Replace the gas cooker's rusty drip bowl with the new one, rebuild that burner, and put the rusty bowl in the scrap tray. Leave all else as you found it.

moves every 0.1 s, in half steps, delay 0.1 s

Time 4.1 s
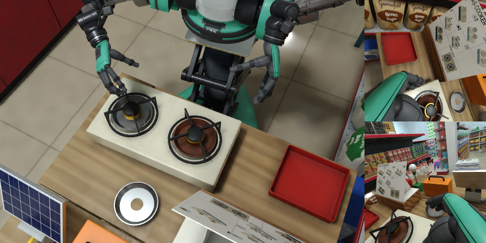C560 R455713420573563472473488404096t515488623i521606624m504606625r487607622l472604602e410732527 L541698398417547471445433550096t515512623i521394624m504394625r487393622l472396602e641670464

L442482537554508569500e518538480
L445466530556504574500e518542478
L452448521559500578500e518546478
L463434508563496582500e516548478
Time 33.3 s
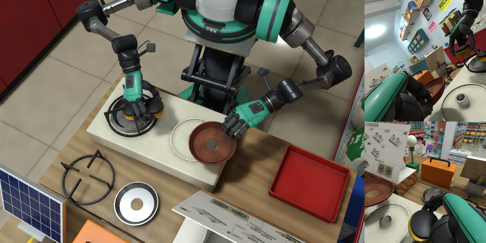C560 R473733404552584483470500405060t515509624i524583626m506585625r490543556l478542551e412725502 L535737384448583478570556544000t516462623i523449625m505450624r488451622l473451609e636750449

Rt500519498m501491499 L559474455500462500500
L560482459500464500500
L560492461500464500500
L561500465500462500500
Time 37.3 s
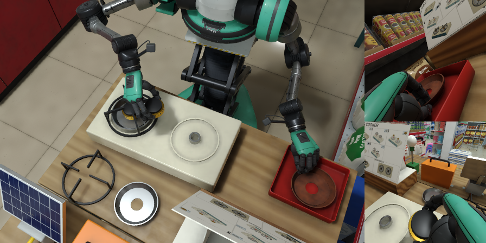C560 R473733404552584483470500405060t515509624i523583625m506585626r490543556l478542551e412725502 L600781367509582444476556579000t514464624i519449625m505450624r487450622l473450609e617776491

Lt500502500i499498500m500497500r500497500l499498500
Lt500503500i499498499m500497500r500497500l499498500
Lt500505500i499496499m500496500r500496500l500497500
Lt500506500l500496500
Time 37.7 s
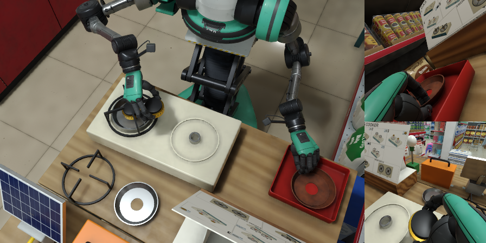C560 R473733404552584483470500405060t515509624i523583625m506585626r490543556l478542551e412725502 L600782367508583444476556579003t514464623i517446624m505446624r487447622l472448608e617776491

Li500498500l500496500
Lt500507501l500498500
L500494504
L499478510t499507502l500501500
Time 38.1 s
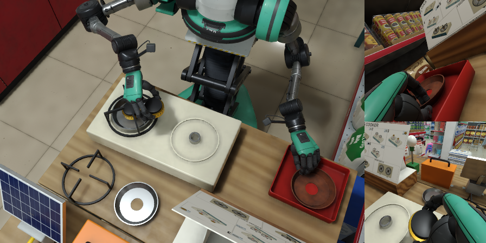C560 R473733404552584483470500405060t515509624i523583625m506585626r490543556l478542551e412725502 L600781367508583444476556579008t514466622i517444624m505444624r487445622l472444608e617776491

L496462517
L492456517500504500500t500499501i501497501m500497501r500497500l500497500
L481458510502510498500t501496500i502496501m500496501r500493499l500492501
L460464500502520498500i502495501m500496501l500492501e537482474
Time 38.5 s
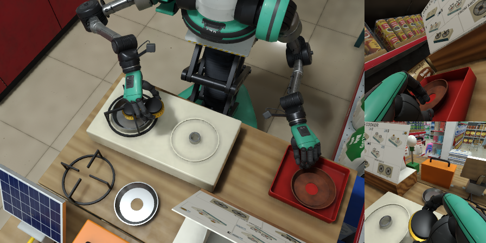C560 R473733404552584483470500405060t515509624i523583625m506585626r490543556l478542551e412725502 L598774370507583444477556580014t513471624i518443624m505442624r487443622l472443608e618775492

L439468491504530498500t501498500i502497501e542478459
L418470483506534495500m500498500l500498500e534480440
Rt503519498m500490498 L405468480506534495500i501499500l500499500e522482425
L399468481504534498500e513484420
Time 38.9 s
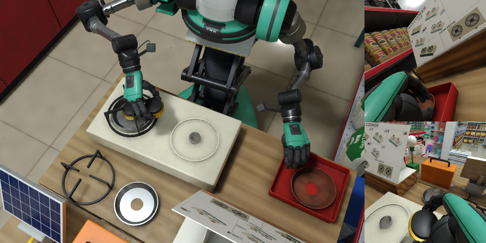C560 R473733404552584483469500405060t515509624i523583625m506585626r490543556l478542551e412725502 L583768367498584446496554584015t514469624i520439625m504439625r487438621l472436609e625771483

L401468481504532498500
L399466481504532498500
L400466483506534497500
L400466485506534497500
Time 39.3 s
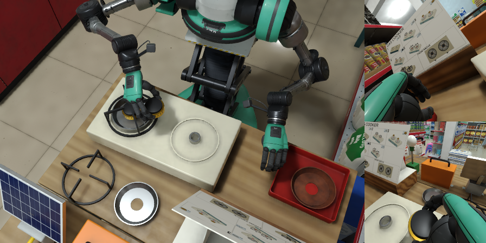C560 R473734404552584483469500405060t516509624i523583625m506584625r490543556l478542551e412725502 L562761364488586451517551585015t514468624i521438625m504438625r487438621l473436609e626768465

Rt500519499i500492500 L400466485504534500500
L398466487504534500500
L398466487504536498500
L396468487504536498500
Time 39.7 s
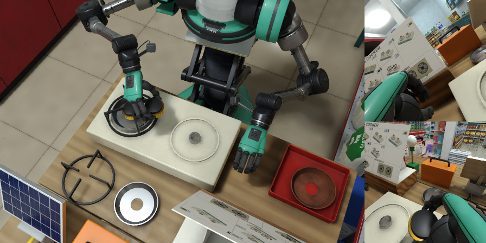C560 R473733404552584483469500405060t516509625i524583625m506584625r490543556l478542551e412725502 L540755361479589459539547580015t514468624i521438625m504438625r487438621l473436609e621764448

L396470489506536499500
L394474490506538499500
L394478490504538500500
L394486490504538498500
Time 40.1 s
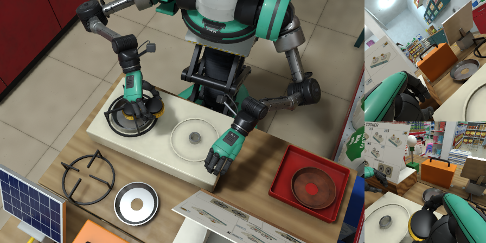C560 R473733404552584483469500405060t515509625i524583625m506584625r490543556l478542551e412725502 L518750359471591469560542568015t514468624i521438625m504438625r487438621l473436609e608759433

L394494490504536498500
L392506486504536500500
L394520484504534500500
L399536481504532500500
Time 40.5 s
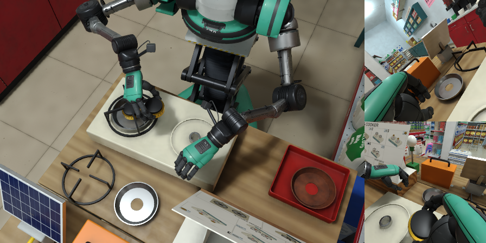C560 R473733404552584483469500405060t515509625i524583625m506584625r490543556l478542551e412725502 L495750357467592481577538551015t514468624i521438625m504438625r487438621l473436609e592753423

L409550480504528500500
L421564480502522500500
L440566482502518500500
L462558488500512500500
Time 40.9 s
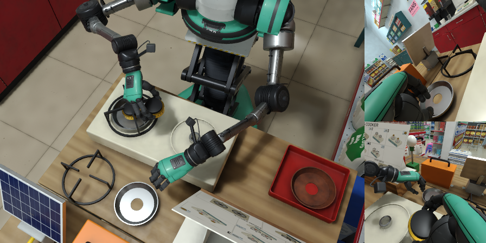C560 R473734404552584484469500405060t515509625i524583625m506584625r490543556l478542551e412725502 L477762353466593491586535537015t514468624i521438625m504438625r487438621l473436609e575748420

L479538494500508500500
L492520499
hold
hold
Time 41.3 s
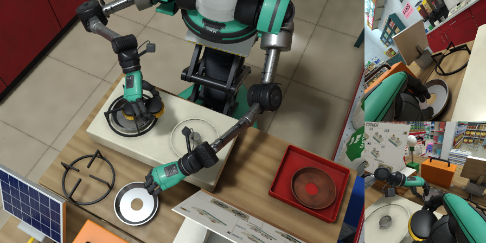C560 R473733404552584483470500405060t515509625i524583625m506584625r490543556l478542551e412725502 L474769352465594493588535532015t514468624i521438625m504438625r487438621l473436609e569746420

hold
L498516498
L496534496
L494544497
L492546497
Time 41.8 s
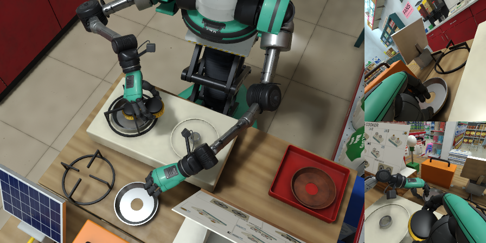C560 R473733404552584483469500405060t515509625i524583625m506584625r490543556l478542551e412725502 L473772351465594493588535532015t514468624i521438625m504438625r487438621l473436609e568747421

L492542497
L490534497
L491526495
L489518495
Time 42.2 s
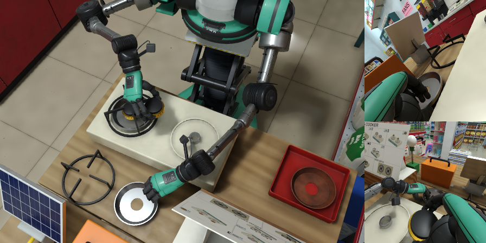C560 R473734404552584483469500405060t515509625i524583625m506584625r490543556l478542551e412725502 L471781351465594493588535532015t514468624i521438625m504438625r487438621l473436609e564748422

L494510499
hold
R500500500
Lt501502501
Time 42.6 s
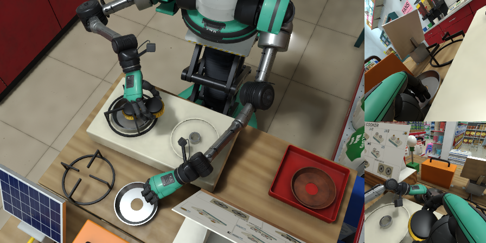C560 R473733404552584483470500405060t515509625i524583625m506584625r490543556l478542551e412725502 L470783350465593493588535532014t515467624i521438625m504438625r487438621l473436609e562747422

Lt501499501i500501501m500502501r501502500l500503500
Lt500497501i500503501m500504501r501505500l500505500
Lt500496500i500505500m500504500l500505500
Lt500495500i500507500m500506500r500504500l500506500
Lt500496500i500507500m499506500r500504500l500506500
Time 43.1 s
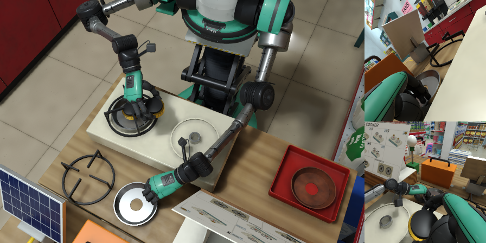C560 R473734404552584483470500405060t515509625i524583625m506584625r490543556l478542551e412725502 L470784350465594493588535532008t515464624i521441626m505441626r488442621l473440609e562747422

Lt500501500i500501500r500504500l500505500
Lt500497499i500505498m500501499r500506500l500505500
L500504500500500500500t501489496i500508497m500501498r500506500
Lt502481493i500512496m501503498
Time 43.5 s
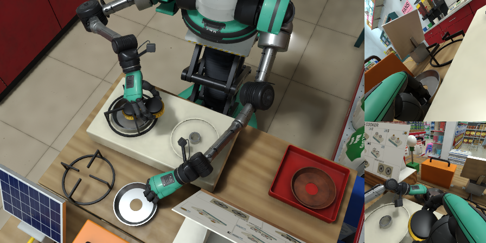C560 R473734404552584483469500405060t515509625i524583625m506584625r490543556l478542551e412725502 L470784350465593493588535532003t515463624i521444626m504447625r488447622l472447610e562747422

Lt502479491i499513495m500504498r500503499
L500500502500500500500r500503498l500502499
L502490502497500506500t501480492
L502476502496500515500
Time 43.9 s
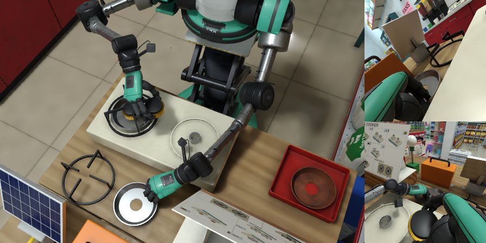C560 R473734404552584483469500405060t515509625i524583625m506584625r490543556l478542551e412725502 L470784350464593492588536532000t516461624i520445626m504449624r487449621l472449609e562747422

L504462502492500523500i500513495
L504456502491500525500
L504462504492500521500
L502470502494500517500
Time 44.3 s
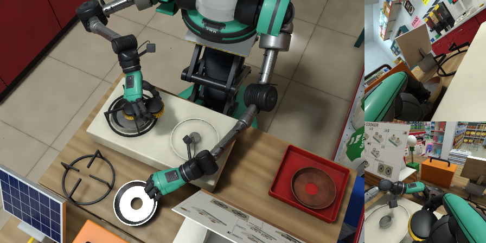C560 R473734404552584484470500405060t515509625i524583625m506584625r490543556l478542551e412725502 L470776350450586487581551530000t517460624i522445626m504449623r487450621l473450609e567752424

L502484502
L500494500498500504500t498482493
hold
hold
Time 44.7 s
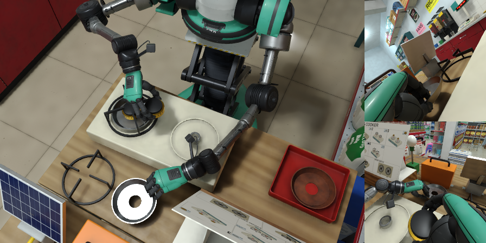C560 R473734404552584483470500405060t515509625i524583625m506584625r490543556l478542551e412725502 L470773350446583485578556528000t517460624i522445626m504450623r487450621l473450609e568754425

L505476508
L511452513
L527430525502502498500
L540422538502504496500
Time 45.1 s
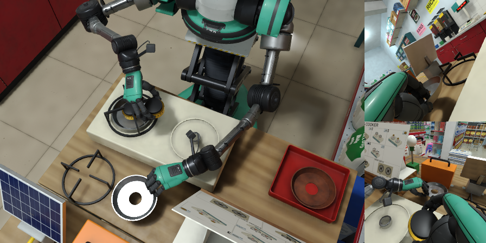C560 R473734404552584484470500405060t515509625i524583625m506584625r490543556l478542551e412725502 L472767352446583486578556529000t517460624i522445626m504449623r487450621l473449609e570755425

L552424551502504496500
L561436560504504496500
L568452567505506491500t497482492r501502499e573506504
L568464573505508489500e575502506
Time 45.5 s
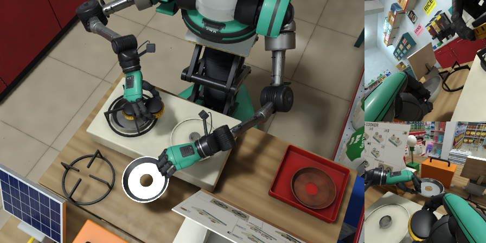C560 R473734404552584484470500405060t515509625i524583625m506584625r490543556l478542551e412725502 L483752362448585488580553528000t517460624i522445626m504449623r487450621l473449609e582756425

L571474577505508491500e574506516
Rt500519498i498492499m500491499 L575480578505506493500
L577484578504504496500
L577486576504504496500
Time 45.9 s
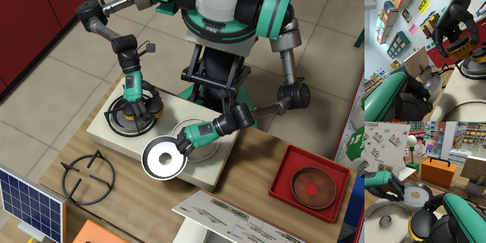C560 R473734404552584483470500405060t515509625i524583625m506585625r490543556l478542551e412725502 L499747378453588492584548526000t517460624i522445626m504450623r488450621l473449609e598758428

L577490576503504494500
L575492574503504494500
L566498565504506496500
L552506553504506496500
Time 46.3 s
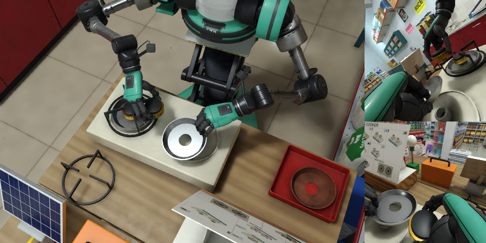C560 R473734404552584484470500405060t515509625i523584625m506585626r490543556l478542551e412725502 L515745393456589494586544525000t517460624i522445626m504450623r488450621l473449609e615758436

L532520531t496482492i498514494
L513528511
L504520502
hold
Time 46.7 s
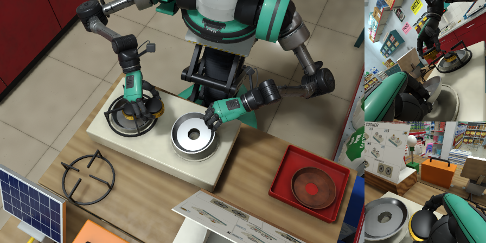C560 R473734404552584483469500405060t515509625i523584625m506585626r490543556l478542551e412725502 L521749399457590496587543524000t516460624i520445626m504449623r488450621l472449609e623758443

hold
hold
L500508498
L498518496
L498520496502500502500
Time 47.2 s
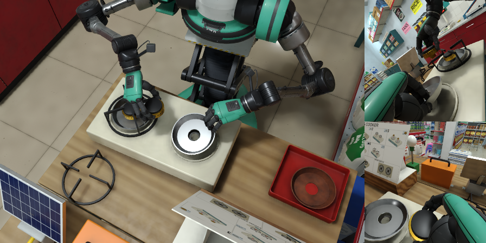C560 R473734404552584483470500405060t515509625i523584625m506585626r490543556l478542551e412725502 L521751399457590496587543524000t515460624i520445626m504449623r488450621l472450609e623759444

L500514500
L507510505
L511508509498500500500
L509514507495500507500
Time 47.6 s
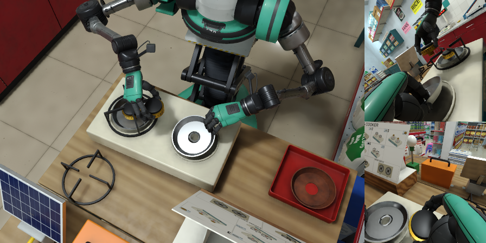C560 R473734404552584484470500405060t515509625i523584625m506585626r490543556l478542551e412725502 L521754399457590497587543524000t515460624i520445626m504449623r488450621l472450609e624760446

L506524503491500513500
L506530503491500513500
L504530504493500509500
L502526504
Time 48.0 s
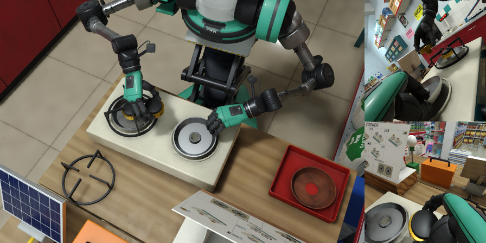C560 R473734404552584484470500405060t515509625i523584625m506585626r490543556l478542551e412725502 L522759400450586492584551522000t515460624i520445626m504449623r488450621l472450609e626763453

L502520502
hold
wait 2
L500504500t498491497i500507498m500501500r500501499
Lt500501500i500501500m500501500r500501500l500501500
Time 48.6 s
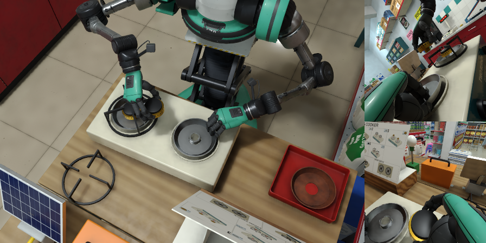C560 R473734404552584483469500405060t515509625i523584625m506585626r490543556l478542551e412725502 L522762400449585491583552521000t515460623i520445626m504449623r488450621l472450609e627764456

Li500499500m500499500r500499500l500499500
Lt500502500i500499500m500498500r500498500l499498500
Lt500503500i500499499m500497500r500497500
Lt499504500i500498499m500497500r500497500l500498500
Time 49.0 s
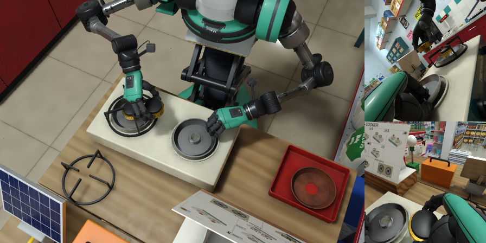C560 R473734404552584483469500405060t515509625i523584625m506585626r490543556l478542551e412725502 L522762400449585491583552521000t516460623i520442626m504448624r488448621l472449609e627764456

Lt499509501i500495499m500494500r500492500l500492500
Lt499511502i501496499m500494501r500492500l500489500
Lt499513502m500495501l500489500
Lt499515503i501500500
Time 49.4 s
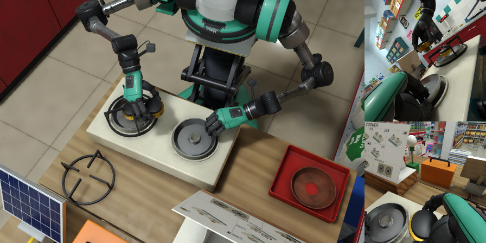C560 R473734404552584483469500405060t515509625i523584625m506585626r490543556l478542551e412725502 L522762400449586491583552521005t515460622i520438625m504442624r488441621l472441609e627764456

R511498495500498500500 L506494501t499516503l500498500
R531500487500498502500 L515480504t499517504m500499501
R550504478501494506500 L524462501500498500500t500518503i500501500l500501500e508494499
R568510474503488510500 L532450496500496500500t500516503
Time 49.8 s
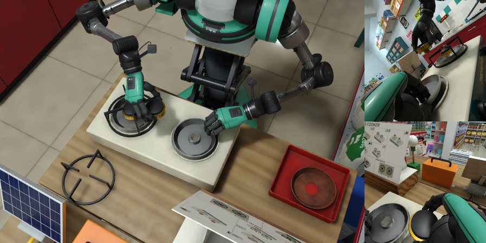C560 R475734402552584484470500405060t514509625i523584625m506585626r490543556l478542551e413725500 L522760400449586491583552521011t514465623i521438625m504439625r488438621l472435609e627764456

R575520470503486510500 L532448476502492502500t501500500
R573526468503488508500t502518498 L535448452502488502500t500491499
R569528468503490506500 L539450433502482504500t500490499
R569528470501492506500 L540450425500478504500t500493499
